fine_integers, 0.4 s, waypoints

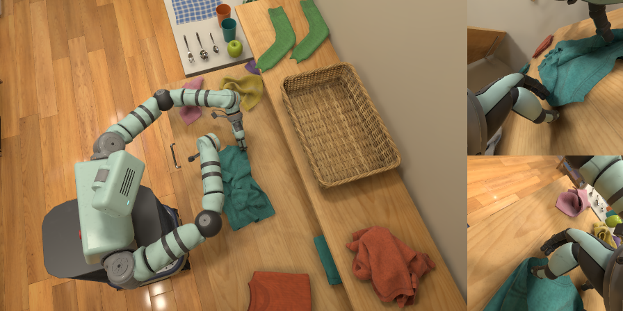R 495 164 828, 0 -25 -97, -1 97 -25, 35, tips 13 16 105, 18 63 105, 4 62 105. L 642 168 828, 2 -26 -97, -11 96 -26, 35, tips 13 -16 105, 18 -63 105, 4 -63 105. Base. Camera 498 -398 2130, 7 37 -93, 96 -28 -4
49514,16446,82794,157,-31144,3943,3453,1277,1552,10453,1752,6299,10528,355,6230,10533,64184,16789,82789,-1795,31015,-4129,3461,1280,-1552,10477,1769,-6276,10549,378,-6270,10547,0,0,0

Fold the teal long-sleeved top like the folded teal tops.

49544,15454,87486,-741,-31247,2579,3410,1267,1484,10465,1752,6211,10528,422,6270,10540,63457,16608,87940,-3392,31040,-2544,3451,1276,-1480,10457,1764,-6298,10520,377,-6299,10539,-11,5,1
